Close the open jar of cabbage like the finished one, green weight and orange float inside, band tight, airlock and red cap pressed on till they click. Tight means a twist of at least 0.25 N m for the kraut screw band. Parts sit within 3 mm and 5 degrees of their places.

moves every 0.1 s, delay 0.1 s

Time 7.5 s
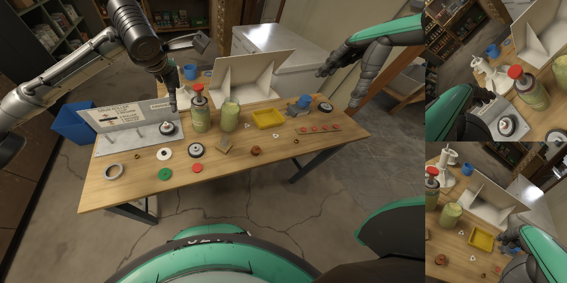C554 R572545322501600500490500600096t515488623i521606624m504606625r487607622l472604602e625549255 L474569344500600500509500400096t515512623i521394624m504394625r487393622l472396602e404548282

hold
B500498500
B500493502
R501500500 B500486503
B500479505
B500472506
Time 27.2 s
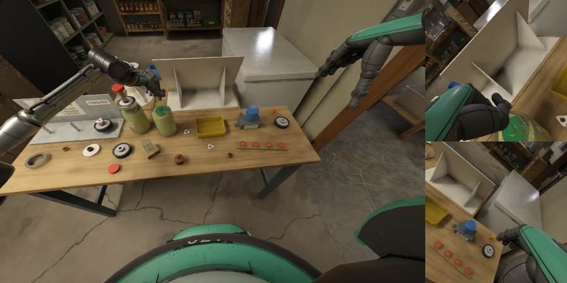C554 R572544322501600500490500600096t515488623i521606624m504606625r487607622l472604602e625549255 L448592370502600505474505404000t532444585i517449625m506456584r489459579l475460577e396557272

Lt490510497i500503499m501502493r501502491
Lt493504497m500500495r500500494l501500495
L501500500501500498500l500500498
L501501499503500496500t499501498
L502503499505500494500t499500498
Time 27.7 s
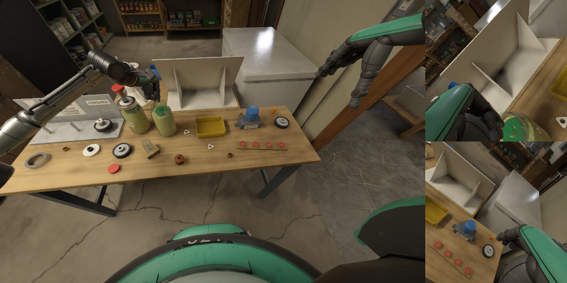C554 R572545322501600500490500600096t515488623i521606624m504606625r487607622l472604602e625549255 L448592370505600507474508404000t522456582i517453624m506456575r490460567l478461560e396558271

L503503499507499491500
L503504499509499489500
L503504499510499488500
L503504499508499490500
L503503499506500492500
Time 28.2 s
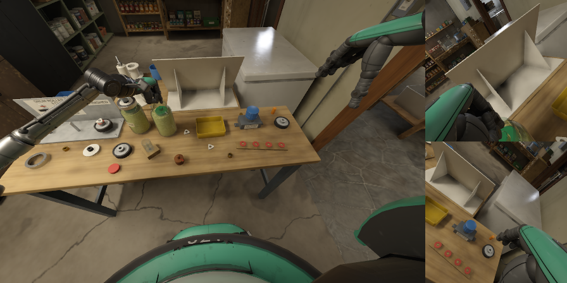C554 R572544322501600500490500600096t515488623i521606624m504606625r487607622l472604602e626549255 L451594370523595522479527406000t521456581i517453624m506456575r490460567l478461560e392563263

L502502499504500495500
hold
L500500500501500499500
hold
hold
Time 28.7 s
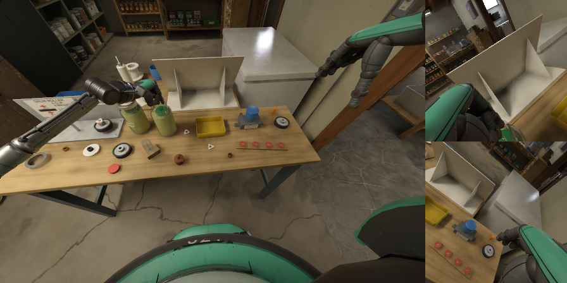C554 R572544322501600500490500600096t515488623i521606624m504606625r487607622l472604602e625549255 L452595370528593526481532407000t521456581i517453624m506456575r490460567l478461560e391564261

L500501500
L500503500
L500505500
L500505500
L500505500
L500504500
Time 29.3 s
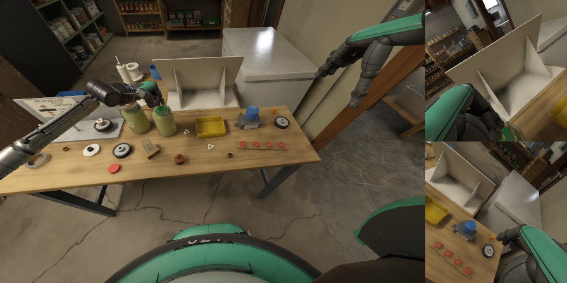C554 R572544322501600500490500600096t515488623i521606624m504606625r487607622l472604602e625549255 L451597370528593526481531407000t521456581i517453624m506456575r490460567l478461560e392565261

L500504500
L501505500
L501505500
L500505500
L499504499
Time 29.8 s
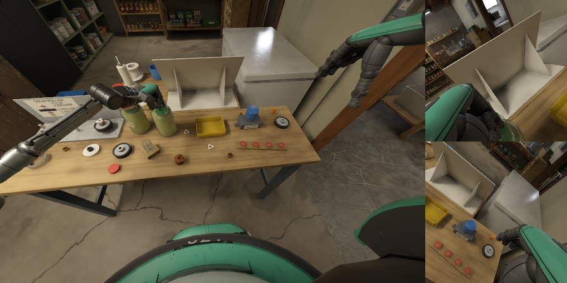C554 R572544322501600500490500600096t515488623i521606624m504606625r487607622l472604602e625549255 L452599370528593526481532407000t521456581i517453624m506456575r490460567l478461560e392566261

hold
L499500500
L498499500
hold
L498499500
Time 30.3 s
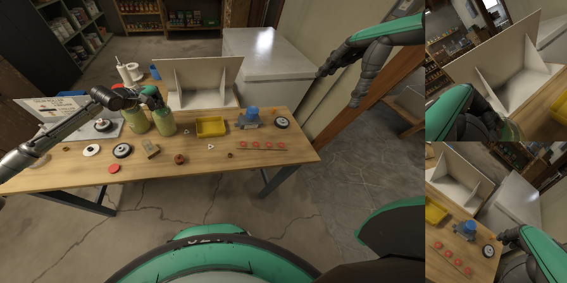C554 R572544322501600500490500600096t515488623i521606624m504606625r487607622l472604602e625549255 L451600370528593526481531407000t521456581i517453624m506456575r490460567l478461560e392566261

hold
hold
hold
L501499500
L501498500
L501496499
